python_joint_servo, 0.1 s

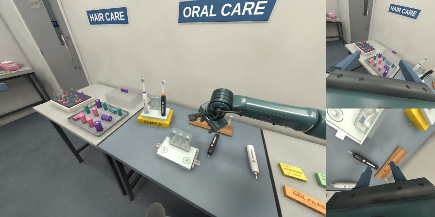R joints 84 51 -85 112 -119 86 -49, 511 -229 149, 42 -13 -90, 85 38 35, 52. L joints 6 49 48 134 -125 79 15, 413 464 392, 97 11 -19, 12 -99 4, 110. Torso joints 376. Base. Head -3 34. Camera 117 -5 522, 82 -4 -57, -5 -100 0
right.servo_j([1.459, 0.882, -1.486, 1.956, -2.085, 1.502, -0.860])
right.gripper.move(0.052)
left.servo_j([0.106, 0.855, 0.839, 2.331, -2.182, 1.381, 0.259])
left.gripper.move(0.110)
torso.move(0.376)
base.move(0.000, 0.000, 0.000)
head.move(-0.052, 0.601)

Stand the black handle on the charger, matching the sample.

right.servo_j([1.455, 0.896, -1.547, 1.969, -2.177, 1.501, -0.975])
left.servo_j([0.106, 0.855, 0.838, 2.331, -2.182, 1.381, 0.259])
